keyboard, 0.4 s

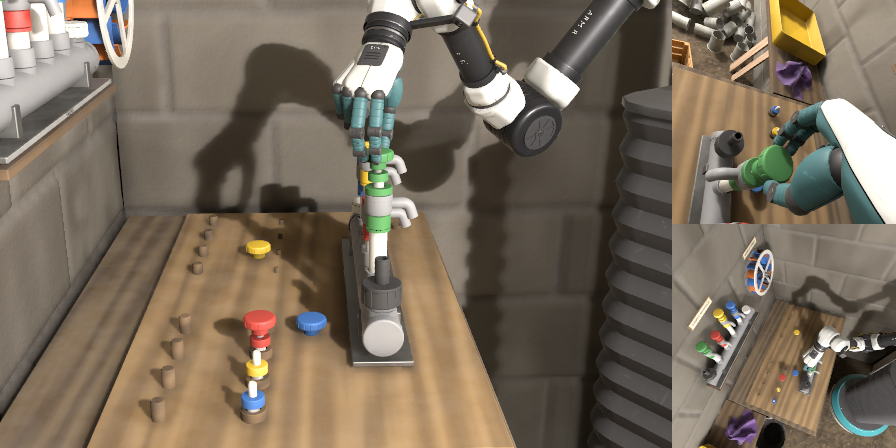R 53 279 1093, -1 100 -3, -40 -3 -91, 34, tips 14 20 124, 24 70 126, 6 70 125, -10 43 56, -22 41 51. Base. Camera 552, 0 33 94, 100 0 0

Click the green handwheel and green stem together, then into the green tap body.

> d1 f13 w1 x16 thumb 2 14 -7 index 0 -8 -3 middle 0 -8 -3
